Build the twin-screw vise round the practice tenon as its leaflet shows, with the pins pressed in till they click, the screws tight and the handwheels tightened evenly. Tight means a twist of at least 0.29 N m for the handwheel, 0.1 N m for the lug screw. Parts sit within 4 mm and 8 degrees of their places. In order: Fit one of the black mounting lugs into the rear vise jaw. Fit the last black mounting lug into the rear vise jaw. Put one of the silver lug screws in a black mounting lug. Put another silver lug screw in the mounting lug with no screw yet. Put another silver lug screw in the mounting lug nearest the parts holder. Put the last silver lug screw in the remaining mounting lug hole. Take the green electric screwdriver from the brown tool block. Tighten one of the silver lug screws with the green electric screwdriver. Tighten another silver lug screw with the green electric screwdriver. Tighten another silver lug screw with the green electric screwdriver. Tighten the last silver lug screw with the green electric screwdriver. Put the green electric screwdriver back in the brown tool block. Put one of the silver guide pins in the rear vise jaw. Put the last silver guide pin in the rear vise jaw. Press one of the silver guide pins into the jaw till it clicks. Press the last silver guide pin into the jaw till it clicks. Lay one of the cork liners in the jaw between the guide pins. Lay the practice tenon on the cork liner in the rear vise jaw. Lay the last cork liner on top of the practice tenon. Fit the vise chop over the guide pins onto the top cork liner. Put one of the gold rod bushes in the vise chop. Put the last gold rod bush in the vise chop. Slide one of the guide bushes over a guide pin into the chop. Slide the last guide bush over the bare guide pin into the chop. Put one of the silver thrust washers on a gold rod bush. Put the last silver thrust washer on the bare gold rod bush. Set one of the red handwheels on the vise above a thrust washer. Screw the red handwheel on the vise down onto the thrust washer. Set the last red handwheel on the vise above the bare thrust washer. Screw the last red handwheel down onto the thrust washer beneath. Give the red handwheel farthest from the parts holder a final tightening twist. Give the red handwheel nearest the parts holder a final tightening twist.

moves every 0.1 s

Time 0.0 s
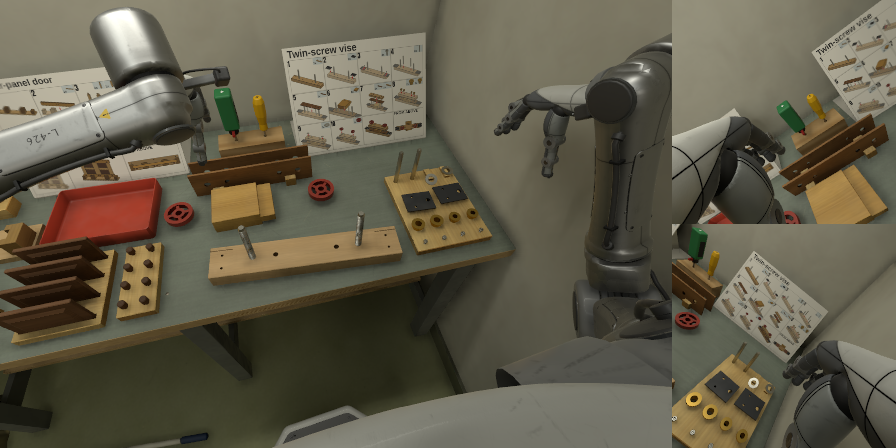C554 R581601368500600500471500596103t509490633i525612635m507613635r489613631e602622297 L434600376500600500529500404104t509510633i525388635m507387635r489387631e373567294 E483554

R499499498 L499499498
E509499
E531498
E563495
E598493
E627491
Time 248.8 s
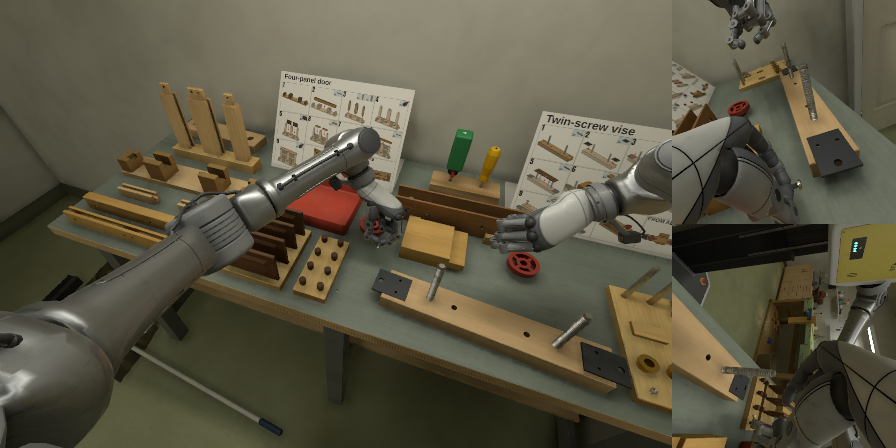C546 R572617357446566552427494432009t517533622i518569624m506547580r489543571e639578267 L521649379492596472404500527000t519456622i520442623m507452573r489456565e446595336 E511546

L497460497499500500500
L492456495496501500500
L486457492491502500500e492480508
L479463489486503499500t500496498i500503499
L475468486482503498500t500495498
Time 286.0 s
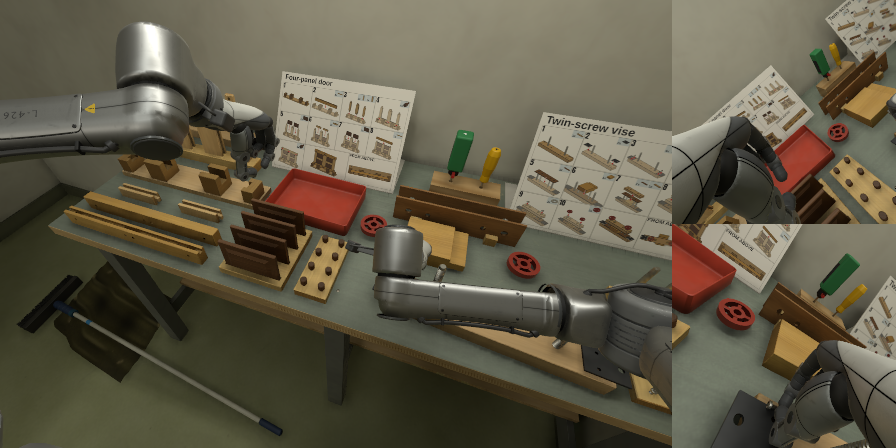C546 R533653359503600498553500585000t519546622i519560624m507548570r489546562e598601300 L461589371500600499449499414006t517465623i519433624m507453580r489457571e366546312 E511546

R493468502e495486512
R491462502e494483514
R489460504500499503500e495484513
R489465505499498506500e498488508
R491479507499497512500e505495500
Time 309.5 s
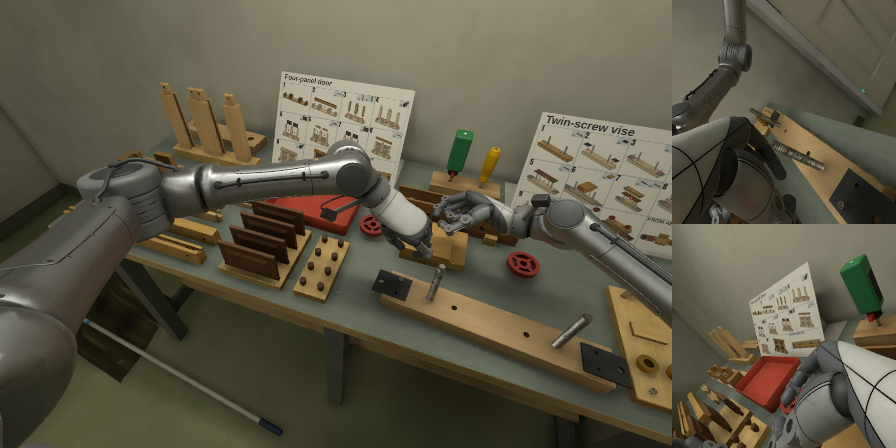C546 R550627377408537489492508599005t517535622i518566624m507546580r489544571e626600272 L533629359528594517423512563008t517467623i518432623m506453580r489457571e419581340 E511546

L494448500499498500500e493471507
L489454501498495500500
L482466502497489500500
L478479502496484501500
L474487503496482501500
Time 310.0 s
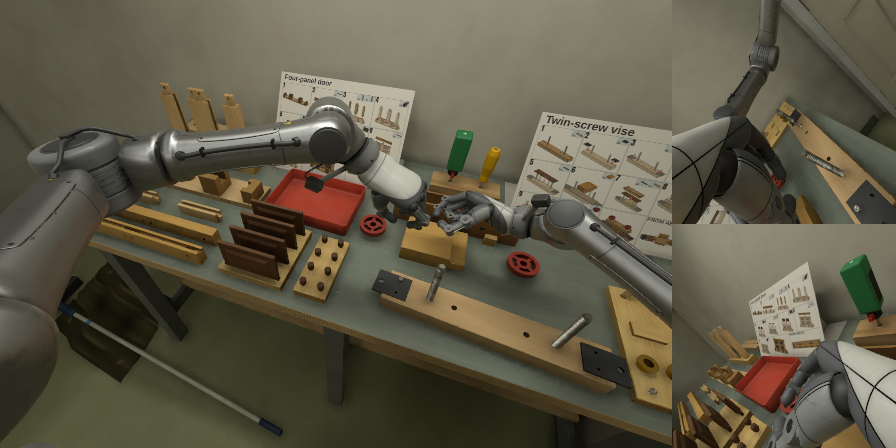C546 R550627377408537489492508599005t517535622i518566624m507546580r489544571e626600272 L527612360525595518415513551008t517467623i518432623m506453580r489457571e411570341 E511546

L472489503496481501500
L471490503496481500500
L471490503496481500500
L472490503496481501500
L472489504496481501500
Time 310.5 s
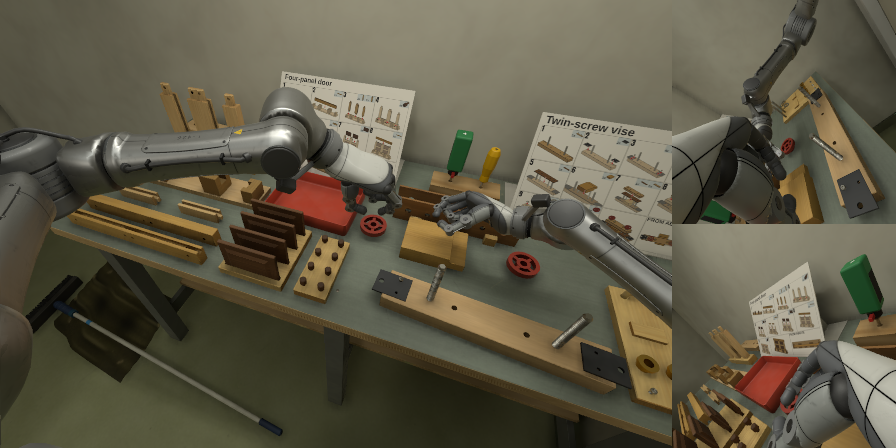C546 R550627377408537489492508599005t517535622i518566624m507546580r489544571e626600273 L513607362518597518403515519008t517467623i518432623m506453580r489457571e396567335 E511546

L472489504495481501500
L472490503495481501500
L472490503496481501500
L472490504496481501500
L471490504496481501500
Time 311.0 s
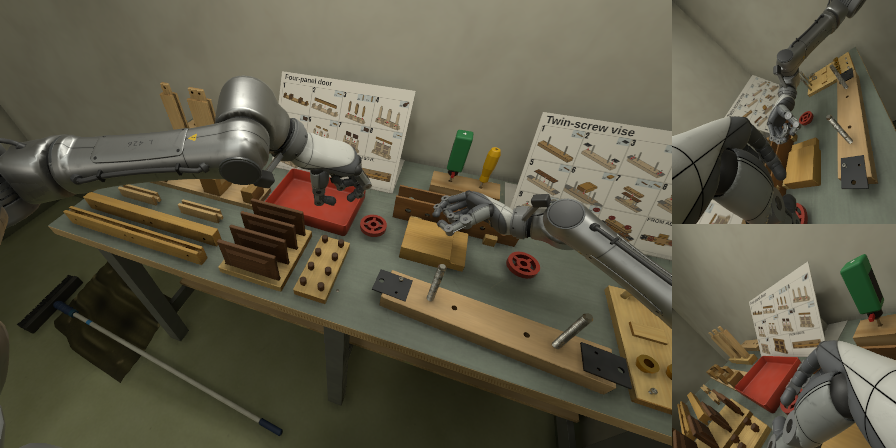C546 R550627377408537489492508599005t517535622i518566624m507546580r489544571e626600273 L498602365511598515402514484008t517467623i518432623m506453580r489457571e384564328 E511546

L472489504496481501500
L472489504496481501500
L472489503496481501500
L472489504496481501500
L472490504496481502500
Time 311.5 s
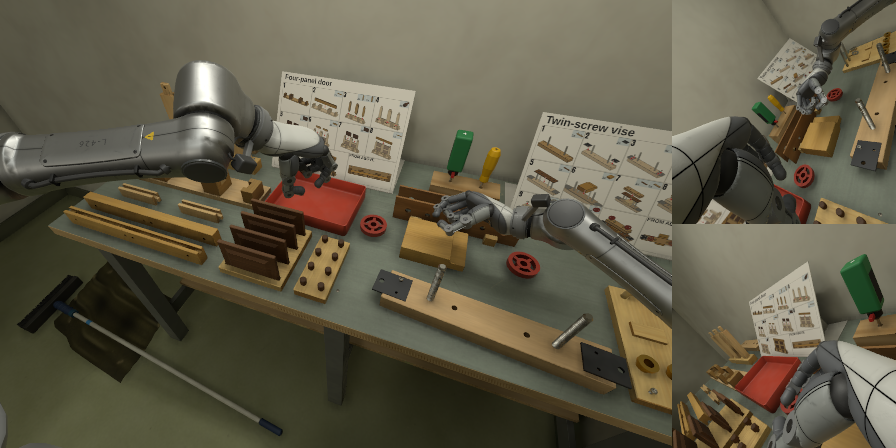C546 R550627377408537489492508599005t517535622i518566624m507546580r489544571e626600273 L482596367505599510415510449008t517467623i518432623m506453580r489457571e375560322 E511546

L471490504496481502500
L472489504496481501500e487485489
L472489504496482501500e489485490
L473489504496483501500
L476491503496484502500
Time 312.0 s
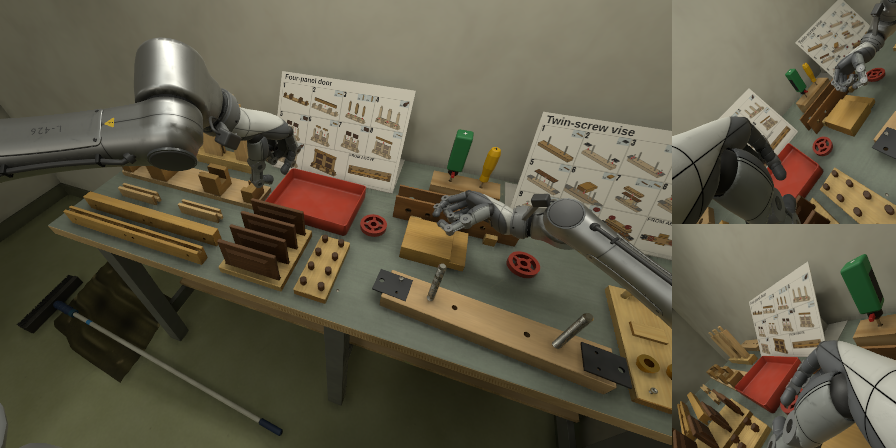C546 R550627377408537489492508599005t517535622i518566624m507546580r489544571e626600273 L468591370502600503435504424008t517467623i518432623m506453580r489457571e368553316 E511546

L479492502497486501500
L483493502497488501500
L486494501498490501500
L492496500499494501500
L497498499
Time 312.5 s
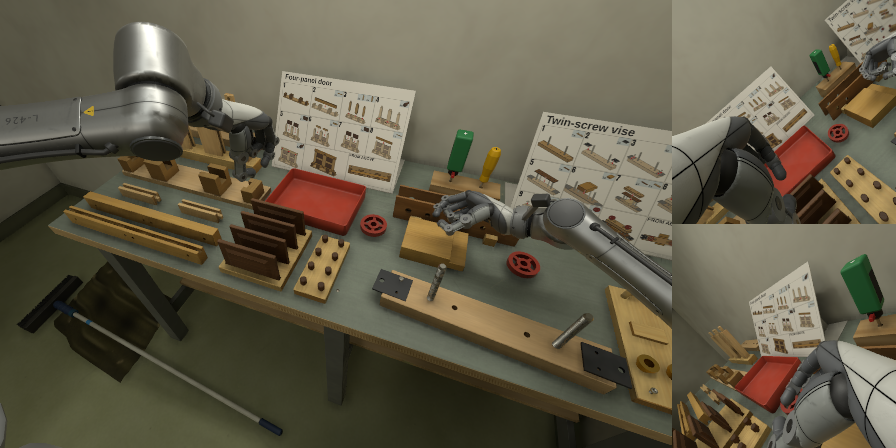C546 R550627377408537489492508599005t517535622i518566624m507546580r489544571e627600273 L461589371500600500449500414008t517467623i518432623m506453580r489457571e366550313 E511546

hold
hold
hold
L500499499
L501499499
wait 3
R502494497501500497500t499497500i499503500
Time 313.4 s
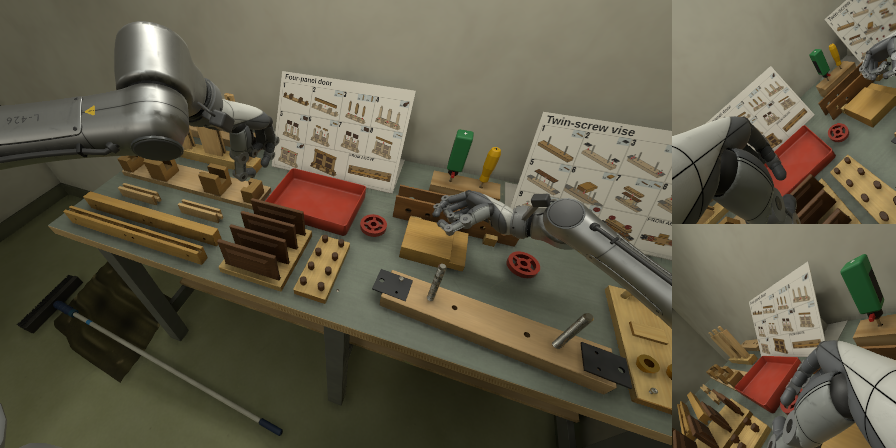C546 R550627377408537489492508599005t517535622i518566624m507546580r489544571e626600273 L461589371500600500449500414008t517467623i518432623m506453580r489457571e366550313 E511546

R505489494503499494500t499493500i499507500
R507482490505499491500t499490500i499510500
R510479487506499488500t498489500i499511500
R512474485507499486500t499491500
R513473484507499484500
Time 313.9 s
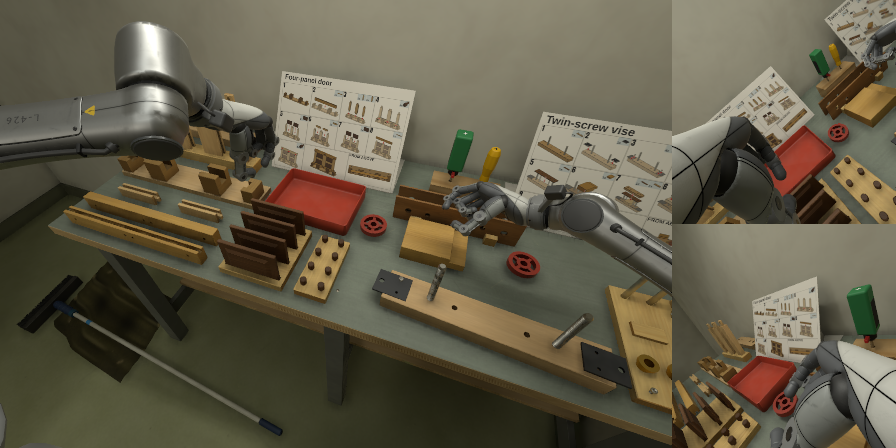C546 R554621373414551491492502600021t515524623i517578624m507546580r489544571e634590269 L461589371500600500449500414008t517467623i518432623m506453580r489457571e366550313 E511546

R513474483505499483500
R513475484504499482500
R512476485503499481500
R512478485502498481500
R512478484501498481500
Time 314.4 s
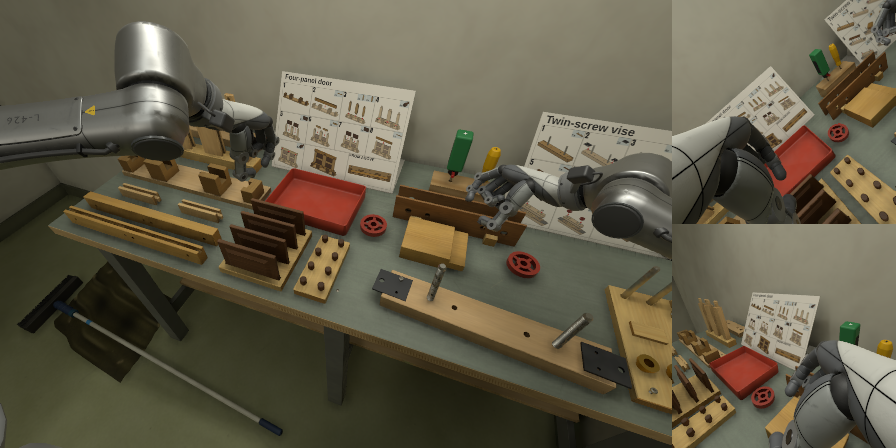C546 R562608365437577496490497599026t515520622i517580624m507546580r489544571e642574265 L461589371500600500449500414008t517467623i518432623m506453580r489457571e366550313 E511546

R513479484501498481500
R513479483502498481500
R512479483502498482500e505471498
R512479483501498482500
R512480484501498481500
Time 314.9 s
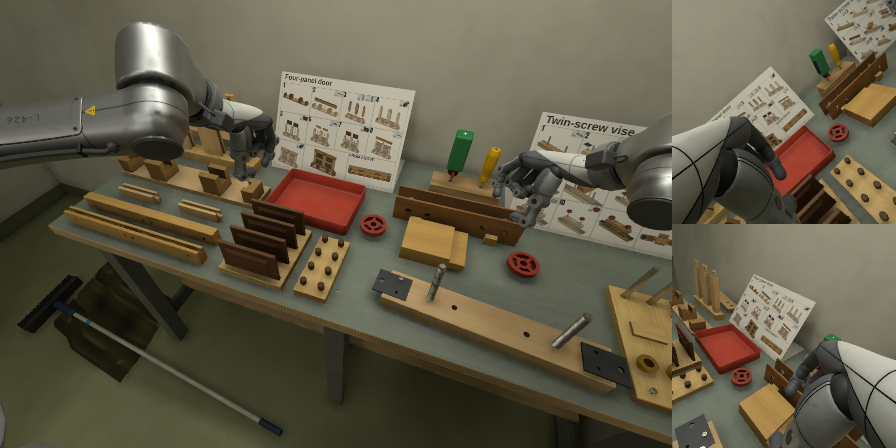C546 R570599357465594497486498599026t515520622i517580624m507546580r489544571e645560262 L461589371500600500449500414008t517467623i518432623m506453580r489457571e366550313 E511546

R511481485501498482500
R510483486501498484500
R509485488501499486500
R508487489501499487500
R506489491501499489500
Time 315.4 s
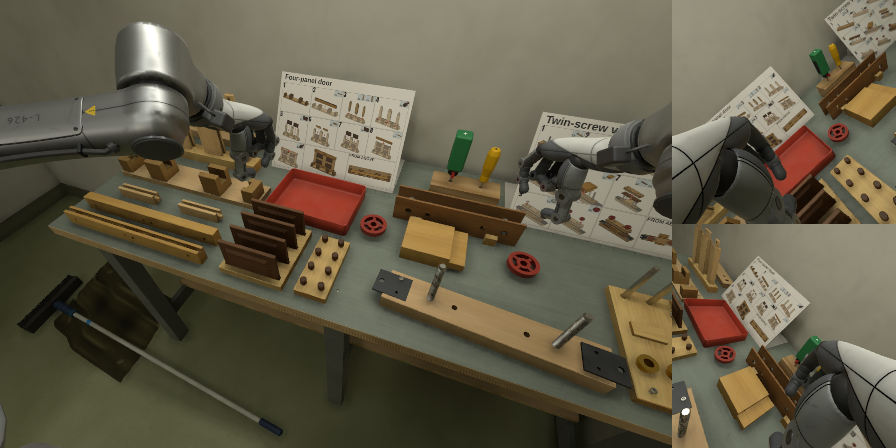C546 R577591351492600499484500599026t515520622i517580624m507546580r489544571e646551262 L461589371500600500449500414008t517467623i518432623m506453580r489457571e366550313 E511546

R504492492500499492500
R502495495
R501498498500500498500
hold
hold
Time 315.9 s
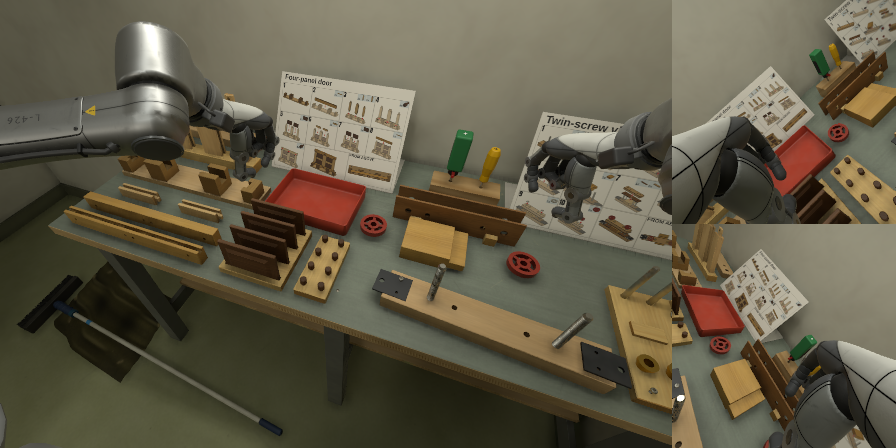C546 R578589349500600500483500599026t515520622i517580624m507546580r489544571e646549262 L461589371500600500449500414008t517467623i518432623m506453580r489457571e366550313 E511546

hold
hold
B499503499
B495511494
B489523488
B482536482
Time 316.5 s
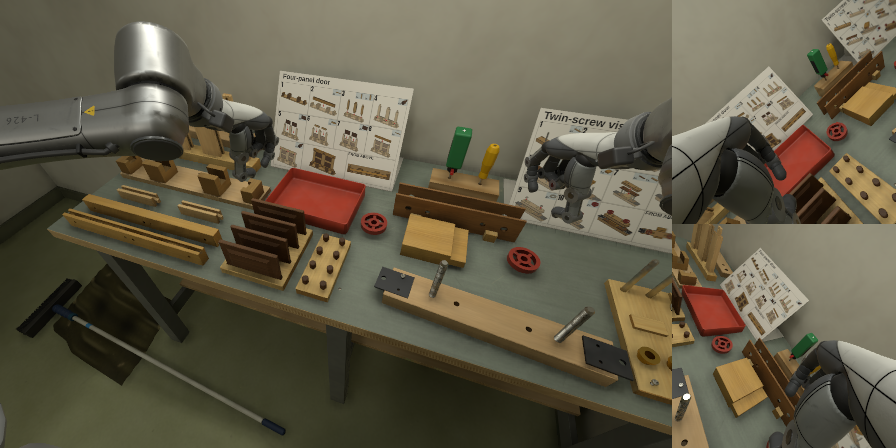C546 R578589349499600499483501599026t515520622i517580624m507546580r489544571e646549263 L460589370499600500449499414008t517467623i518432623m506453580r489457571e365549312 E511546

B478547478
B475554474
B473558471
B472560470
B473558471
